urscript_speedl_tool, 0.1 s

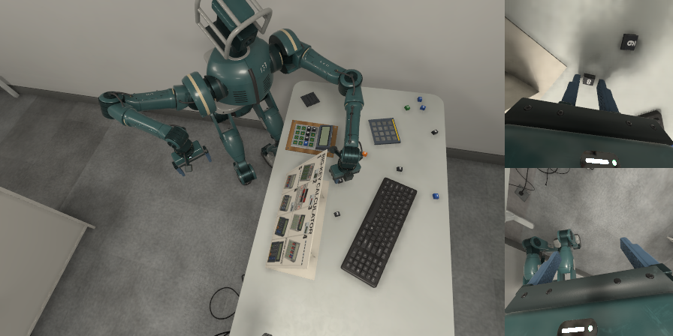R -345 948 515, 0 100 0, -87 0 -49, 110. L 253 1110 497, 0 100 0, 96 0 27, 32. Base. Camera 1134, -11 88 46, 99 12 0

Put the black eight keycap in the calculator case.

speedl(in_tool([0.000, 0.000, 0.000, 0.00, 0.00, 0.00]), a=5) # right
rq_move(0) # right
speedl(in_tool([0.000, 0.000, 0.000, 0.00, 0.00, 0.00]), a=5) # left
rq_move(213) # left
set_base([0.000, 0.000, 0.00])
